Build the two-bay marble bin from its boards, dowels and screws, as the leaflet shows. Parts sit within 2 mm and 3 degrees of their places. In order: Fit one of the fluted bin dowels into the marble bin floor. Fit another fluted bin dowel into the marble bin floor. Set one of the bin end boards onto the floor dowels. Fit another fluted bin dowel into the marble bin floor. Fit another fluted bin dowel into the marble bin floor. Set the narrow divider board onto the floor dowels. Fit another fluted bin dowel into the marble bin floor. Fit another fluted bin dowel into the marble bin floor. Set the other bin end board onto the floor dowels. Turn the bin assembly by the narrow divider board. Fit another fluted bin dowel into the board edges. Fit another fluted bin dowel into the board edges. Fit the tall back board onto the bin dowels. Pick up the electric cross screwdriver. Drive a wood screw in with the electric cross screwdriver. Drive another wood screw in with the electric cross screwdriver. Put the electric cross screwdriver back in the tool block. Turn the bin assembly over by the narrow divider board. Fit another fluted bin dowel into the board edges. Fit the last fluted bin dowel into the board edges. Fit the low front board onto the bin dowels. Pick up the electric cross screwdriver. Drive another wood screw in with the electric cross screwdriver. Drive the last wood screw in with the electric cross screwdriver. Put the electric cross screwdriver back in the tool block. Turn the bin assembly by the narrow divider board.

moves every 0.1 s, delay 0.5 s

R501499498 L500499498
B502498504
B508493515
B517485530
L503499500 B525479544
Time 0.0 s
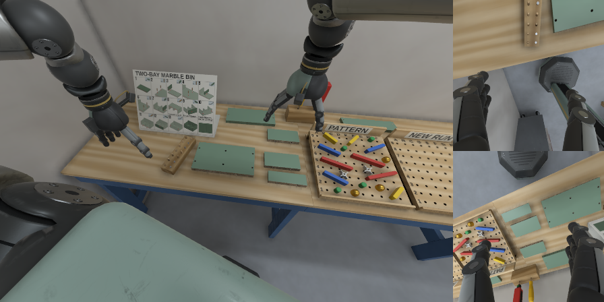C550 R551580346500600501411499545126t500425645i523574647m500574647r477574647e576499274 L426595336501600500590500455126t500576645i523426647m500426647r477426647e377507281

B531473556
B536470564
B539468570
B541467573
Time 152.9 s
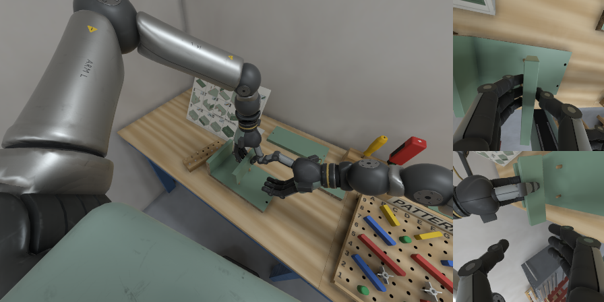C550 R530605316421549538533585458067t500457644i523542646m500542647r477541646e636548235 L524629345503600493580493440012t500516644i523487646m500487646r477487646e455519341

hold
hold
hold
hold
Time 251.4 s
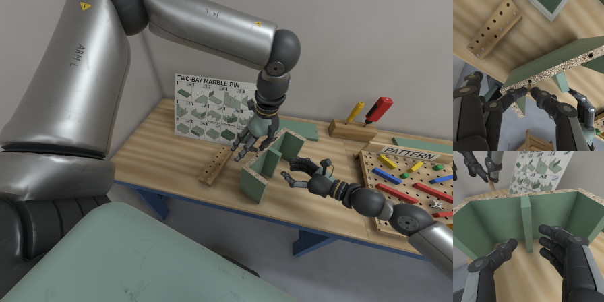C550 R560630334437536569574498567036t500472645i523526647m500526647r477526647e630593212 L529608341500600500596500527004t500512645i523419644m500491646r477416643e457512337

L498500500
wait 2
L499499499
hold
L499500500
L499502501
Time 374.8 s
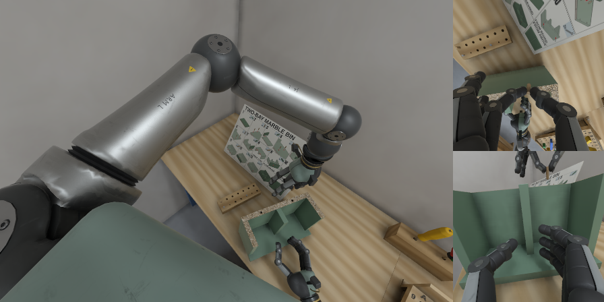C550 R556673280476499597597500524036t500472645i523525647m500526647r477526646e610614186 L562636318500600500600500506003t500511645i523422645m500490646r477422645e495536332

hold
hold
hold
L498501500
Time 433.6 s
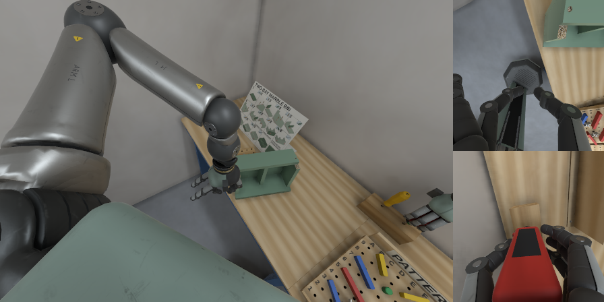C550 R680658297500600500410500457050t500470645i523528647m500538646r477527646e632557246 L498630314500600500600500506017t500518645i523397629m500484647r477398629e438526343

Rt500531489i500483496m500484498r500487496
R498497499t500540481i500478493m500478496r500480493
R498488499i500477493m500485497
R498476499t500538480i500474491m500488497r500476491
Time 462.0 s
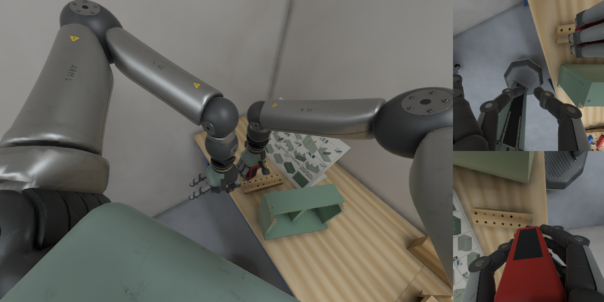C550 R526647344499600500410499457036t500475644i523527646m500529645r477510643e568540292 L498630314500600500600500506017t500518645i523397629m500484647r477398629e438525342

hold
R500499499
R500501499
R500502499
R500502499
R500502499
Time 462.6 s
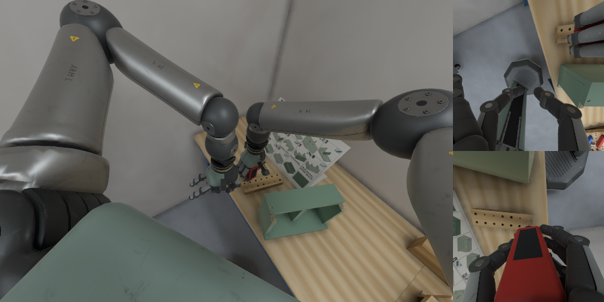C550 R527648344499600500409499457036t500475644i523527646m500529645r477510643e568540293 L498630314500600500600500506017t500518645i523397629m500484647r477398629e438525342

R500502499
hold
R501500498
R501501498
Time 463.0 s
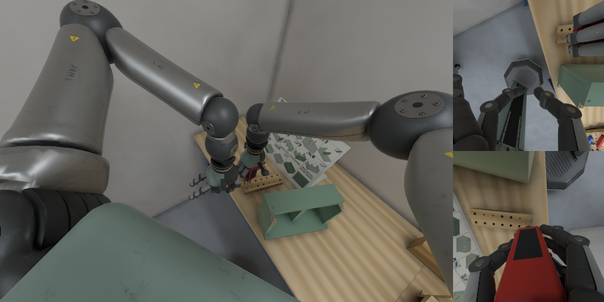C550 R526649344499600500409499458036t500475644i523527646m500529645r477510643e568541293 L498630314500600500600500506017t500518645i523397629m500484647r477398629e439525342

hold
hold
hold
hold
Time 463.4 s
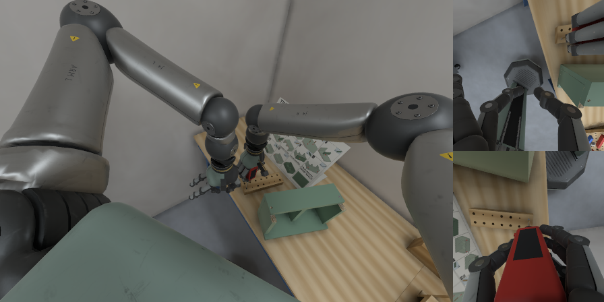C550 R526650345499600500409499457036t500475644i523527646m500529645r477510643e567542293 L498630314500600500600500506017t500518645i523397629m500484647r477398629e439525342

hold
hold
R501500498
R501498498
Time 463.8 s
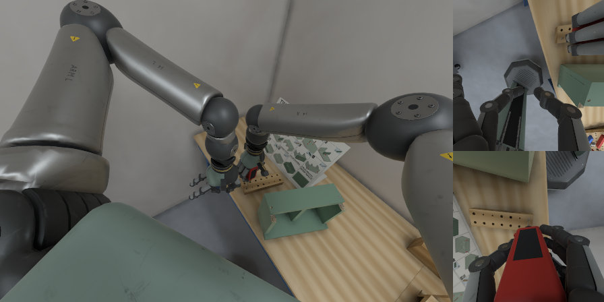C550 R526650345499600500409499457036t500475644i523527646m500529645r477510643e567542293 L498630314500600500600500506017t500518645i523397629m500484647r477398629e439526342

R501494498
R500488498
R500482499
R501478498
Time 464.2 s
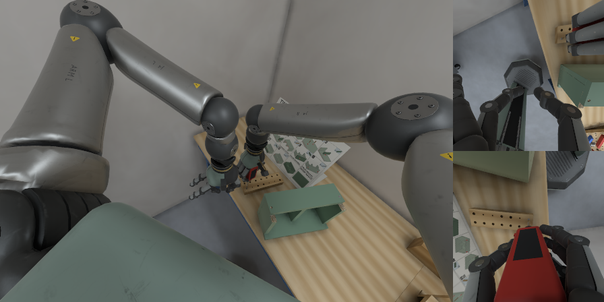C550 R527650345499600500409499457036t500475644i523527646m500529645r477510643e567542293 L498630314500600500600500506017t500518645i523397629m500484647r477398629e439526342

R502478498
R501479499
R501481498
R502476496
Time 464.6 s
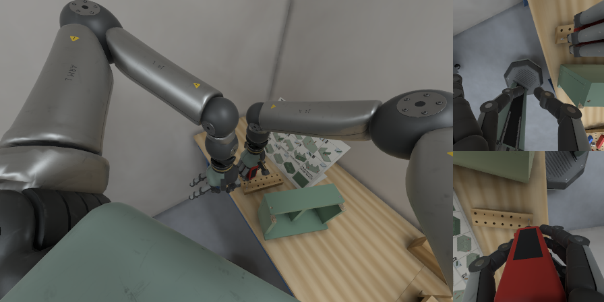C550 R526646344499600500410499457036t500475644i523527646m500529645r477510643e568539292 L498630314500600500600500506017t500518645i523397629m500484647r477398629e438525342

R503467493
R507457485e511471490
R510451476499501500500e519467485
R512451469e524467481
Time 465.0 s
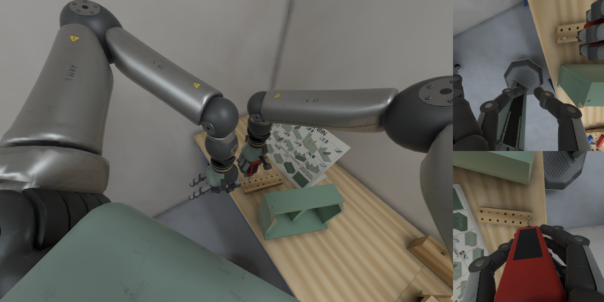C550 R527639345499600500410499457036t500475644i523527646m500529645r477510643e569535292 L498630314500600500600500506017t500518645i523397629m500484647r477398629e438525342

R514453466e527469478
R516454464e528472476
R516456462e527471473
R516459460499500501500e522466467
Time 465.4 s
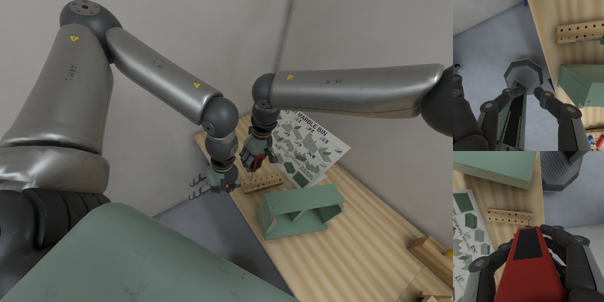C550 R529621339499600500409499458036t500475644i523527646m500529645r477510643e576522286 L498630314500600500600500506017t500518645i523397629m500484647r477398629e439525342

R516464459e522470466
R516478459e523484472
R513495465499500500500e521497483
R508507478e513504494
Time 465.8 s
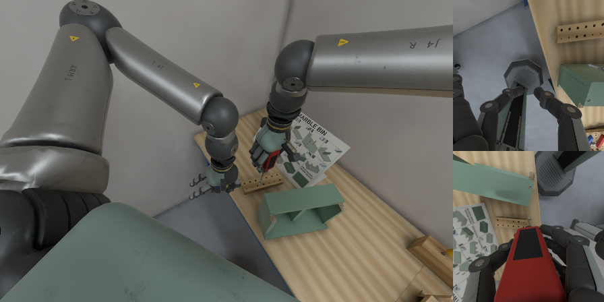C550 R535602324499600500409499458036t500475644i523527646m500529645r477510643e588509275 L498630314500600500600500506017t500518645i523397629m500484647r477398629e438525342

R503512492e504507503
R500509498e500506505
R499503499499500500500e499502503
hold
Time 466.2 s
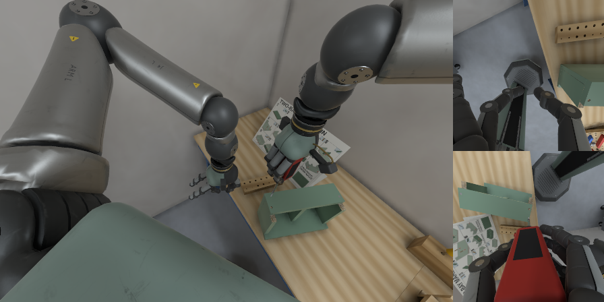C550 R541593308498600500409498458036t500475644i523527646m500529645r477510643e598501264 L498629314500600500600500506017t500518645i523397629m500484647r477398629e438526343

hold
R500498498
hold
hold
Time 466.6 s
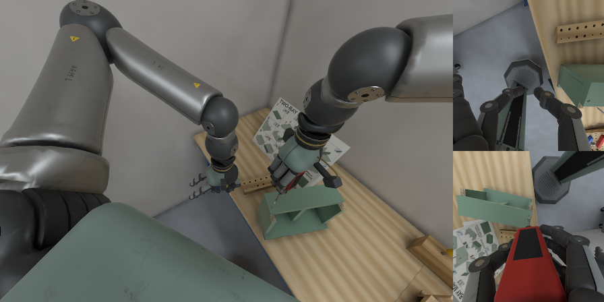C550 R541597306498600498409498458036t500475644i523527646m500529645r477510643e599503263 L498630314500600500600500506017t500518645i523397629m500484647r477398629e438526342

R499499499
hold
hold
hold
